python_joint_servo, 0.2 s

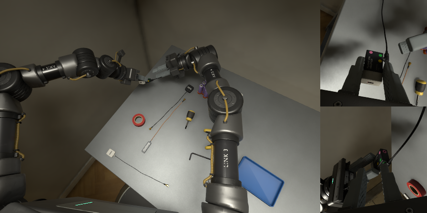R joints 86 9 -103 32 -38 72 151, 683 -26 117, -18 90 -39, -19 -42 -89, 22. L joints 100 23 -110 87 -35 7 146, 656 40 102, 30 -56 -78, -32 -82 47, 29. Torso joints 660. Base. Camera 206 -153 793, 41 12 -90, 12 -99 -7
right.servo_j([1.505, 0.152, -1.802, 0.559, -0.660, 1.249, 2.634])
right.gripper.move(0.022)
left.servo_j([1.749, 0.393, -1.922, 1.513, -0.610, 0.115, 2.547])
left.gripper.move(0.029)
torso.move(0.660)
base.move(0.000, 0.000, 0.000)

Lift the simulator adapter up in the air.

left.gripper.move(0.000)
